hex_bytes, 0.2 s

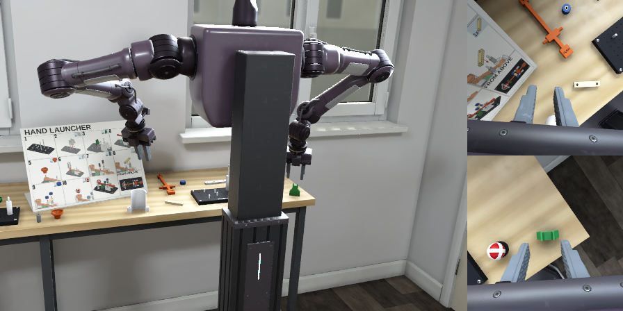R 273 618 1751, 5 95 30, 98 0 -17, 42. L -302 537 1650, 14 93 35, 92 0 -39, 23. Base. Camera 709, 1 30 95, 100 -5 0

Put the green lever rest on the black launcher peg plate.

80F83A8C98008008009E3800800800800800800CA3800800800
